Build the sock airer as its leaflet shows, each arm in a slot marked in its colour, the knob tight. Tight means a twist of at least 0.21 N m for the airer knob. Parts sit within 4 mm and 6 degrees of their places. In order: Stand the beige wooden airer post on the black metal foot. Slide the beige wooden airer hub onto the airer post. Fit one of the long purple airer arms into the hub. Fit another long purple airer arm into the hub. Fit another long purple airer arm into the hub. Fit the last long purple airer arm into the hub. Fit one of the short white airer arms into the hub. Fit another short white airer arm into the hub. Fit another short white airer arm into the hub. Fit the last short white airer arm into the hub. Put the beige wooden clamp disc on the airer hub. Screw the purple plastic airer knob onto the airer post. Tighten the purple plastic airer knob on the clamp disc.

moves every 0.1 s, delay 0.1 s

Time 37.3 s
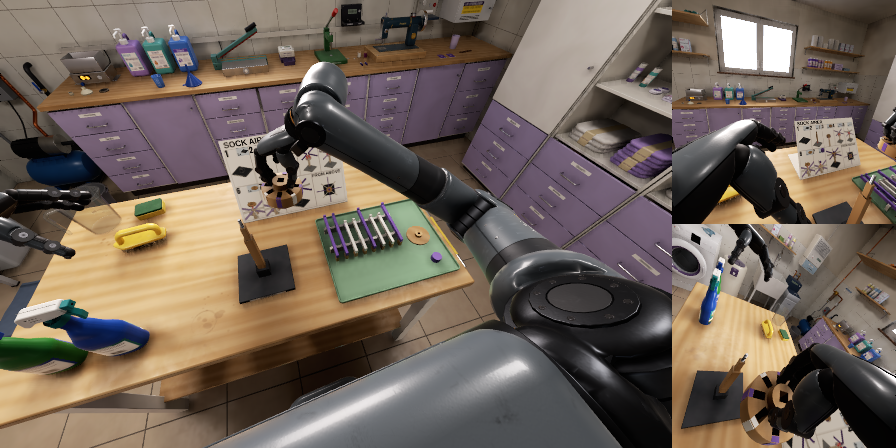C551 R466590350500600500404500530030t517523624i526569625m506570625r486543556e562584321 L382585317563572530527516405096t517513622i529394623m506393625r482393621e381574194 E480552

R454496477500487501500
R460501479500488500500
R469507484500491500500
R481511490500495501500
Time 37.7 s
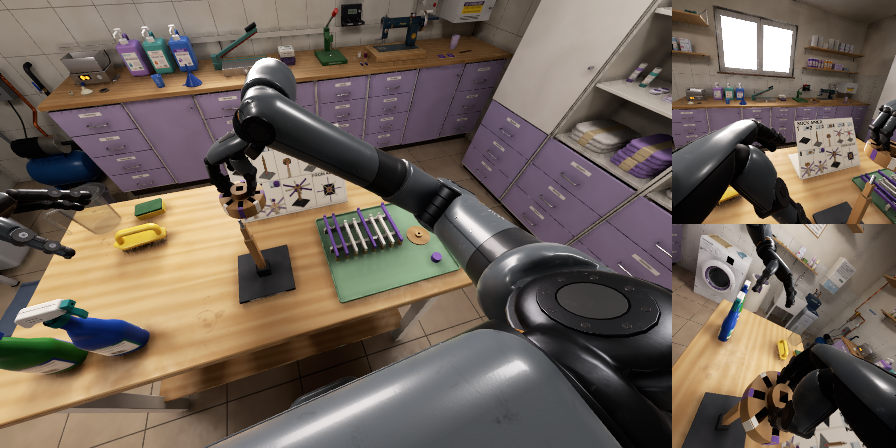C551 R448589340500600499401500511030t517523624i526569625m506570625r486543556e549582323 L382585317563572530527516405096t517513622i529394623m506393625r482393621e382574194 E480552

R492514495500497501500
R498513498
R501506500500500501500
hold
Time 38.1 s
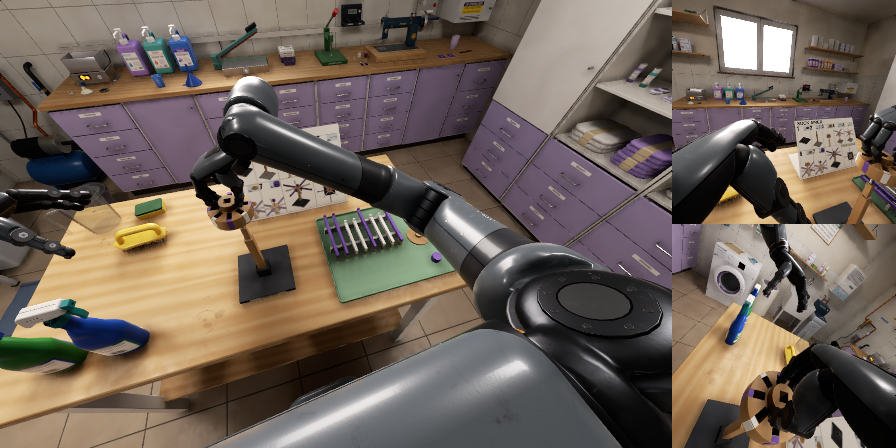C551 R444595338499600499400499507030t517523624i526569625m506570625r486543556e547584322 L382585317563572530527516405096t517513622i529394623m506393625r482393621e381574194 E480552

hold
hold
R500500500
hold
